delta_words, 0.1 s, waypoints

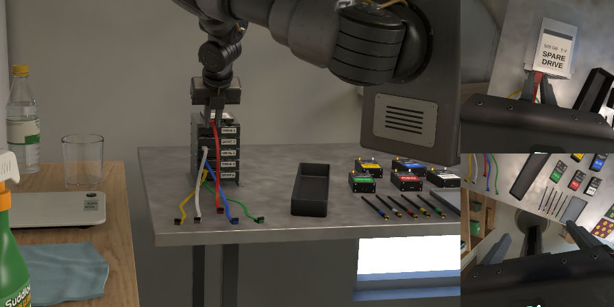R 315 125 1648, 0 100 0, 73 0 68, 110. L -35 376 1781, -8 86 50, 99 0 17, 13. Camera 548, 1 25 97, 100 -2 0

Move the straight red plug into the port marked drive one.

R up 1 near 2 tipaway 0 L left 2 down 11 near 18 tipaway 0 close 13
